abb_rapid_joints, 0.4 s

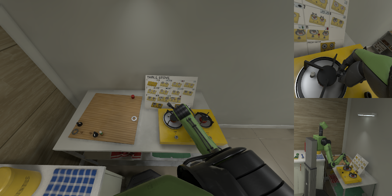R joints -5 31 123 -107 82, 390 -353 966, 6 11 -99, 27 -96 -9, 0, tips 15 39 124, 28 51 125, 4 55 124, -10 38 59. Torso joints 831. Base. Head -18 48. Camera 125 -25 1585, 64 -21 -74, -31 -95 0
MoveAbsJ [-5.0,30.7,122.7,-106.5,82.1], vmax, fine, tool0;
g_MoveTo 0.0;
Set_thumb [15.0,39.2,124.0];
Set_index [28.0,51.2,125.3];
Set_middle [4.1,54.9,124.2];
Set_ring [-9.9,38.0,58.5];
Set_torso [831.2];
Set_base [0.0,0.0,0.0];
Set_head [-18.1,48.0];

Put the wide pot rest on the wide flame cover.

MoveAbsJ [-5.5,30.5,122.3,-105.0,81.6], vmax, fine, tool0;
Set_thumb [21.5,72.4,106.9];
Set_index [19.9,36.5,118.3];
Set_middle [4.9,41.7,117.3];
Set_ring [-9.9,38.1,58.7];
